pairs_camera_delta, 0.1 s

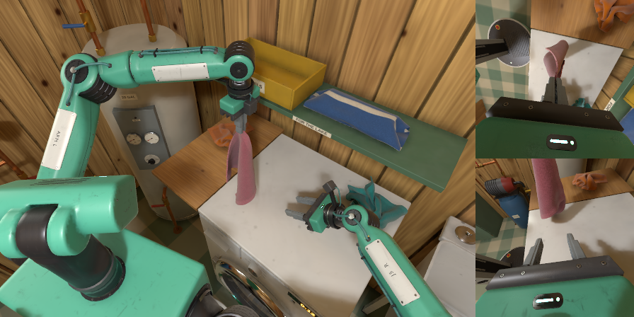R 178 148 843, -62 -4 78, 65 -58 49, 50. L 9 -88 786, 2 66 75, 66 -57 49, 2. Base. Camera 899, -3 -66 -75

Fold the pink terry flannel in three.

R: position x=+0 y=+0 z=+0 rotation rx=+0.0 ry=-0.3 rz=+0.3 | L: position x=+0 y=+0 z=+0 rotation rx=-0.2 ry=-0.7 rz=-0.4 grip=-2 | base forward=+0 left=+0 turn_left=+0.0
